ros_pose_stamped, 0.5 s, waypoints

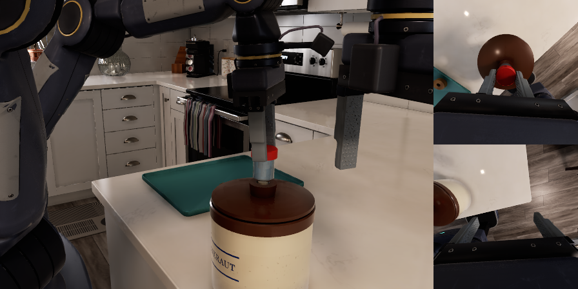R 390 -448 275, -1 0 -100, -8 -100 0, 110. L 420 -200 229, 6 -6 -100, -75 -66 -1, 38. Base. Camera 104 -675 400, 43 86 -28, 89 -45 0
right_pose: {position: {x: 0.3900, y: -0.4476, z: 0.2746}, orientation: {x: -0.999, y: 0.042, z: 0.004, w: 0.001}}
right_gripper: {position: 0.1100}
left_pose: {position: {x: 0.4199, y: -0.2000, z: 0.2294}, orientation: {x: 0.911, y: -0.411, z: 0.039, w: 0.013}}
left_gripper: {position: 0.0381}
base: {forward: 0.0000, left: 0.0000, turn_left: 0.000}

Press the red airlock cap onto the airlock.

right_pose: {position: {x: 0.3891, y: -0.4467, z: 0.2753}, orientation: {x: -0.999, y: 0.040, z: 0.002, w: 0.002}}
left_pose: {position: {x: 0.4190, y: -0.1992, z: 0.2301}, orientation: {x: 0.913, y: -0.407, z: 0.038, w: 0.018}}
left_gripper: {position: 0.0000}
base: {forward: 0.0000, left: -0.0001, turn_left: 0.000}
